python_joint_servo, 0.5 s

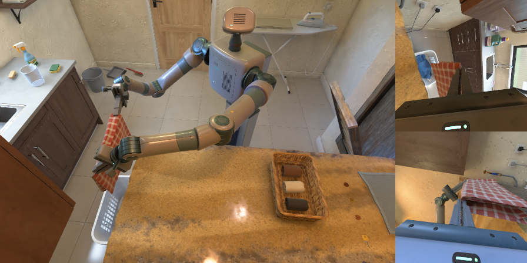R joints 42 23 -12 103 -99 55 62, 741 -106 239, 54 84 0, 0 0 -100, 3. L joints 99 19 -91 43 -67 53 -115, 939 108 217, 52 -51 -69, 50 -47 73, 4. Torso joints 845. Camera 903 728 1013, -40 -50 -77, -77 63 -1
right.servo_j([0.726, 0.406, -0.207, 1.796, -1.730, 0.960, 1.082])
right.gripper.move(0.003)
left.servo_j([1.727, 0.335, -1.596, 0.759, -1.173, 0.932, -2.001])
left.gripper.move(0.004)
torso.move(0.845)

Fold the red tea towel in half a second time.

right.servo_j([0.588, 0.389, -0.239, 1.859, -1.772, 0.893, 0.958])
right.gripper.move(0.006)
left.servo_j([1.655, 0.467, -1.633, 0.988, -1.238, 0.806, -1.922])
left.gripper.move(0.006)
